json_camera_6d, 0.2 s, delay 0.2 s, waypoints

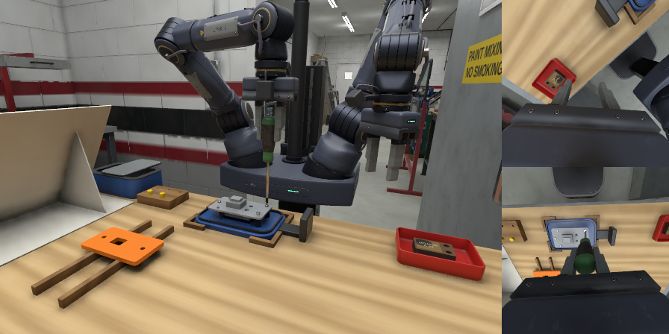R 39 -71 623, -2 96 27, 93 11 -34, 29. L 267 7 579, -1 96 28, -27 -27 92, 52. Base. Camera 1198, 1 -96 -28
{"right": {"position": [0.039, -0.071, 0.623], "rotation": [0.358, -0.242, 0.902, 0.933, 0.112, -0.341], "gripper": 0.029}, "left": {"position": [0.267, 0.007, 0.579], "rotation": [-0.962, 0.066, -0.265, -0.272, -0.267, 0.924], "gripper": 0.052}, "base": [0.000, 0.000, 0.000]}

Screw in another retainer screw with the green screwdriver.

{"right": {"position": [0.039, -0.063, 0.627], "rotation": [0.479, -0.227, 0.848, 0.878, 0.140, -0.458], "gripper": 0.000}, "left": {"position": [0.266, 0.007, 0.580], "rotation": [-0.963, 0.063, -0.262, -0.270, -0.269, 0.925], "gripper": 0.052}, "base": [0.000, -0.001, 0.000]}
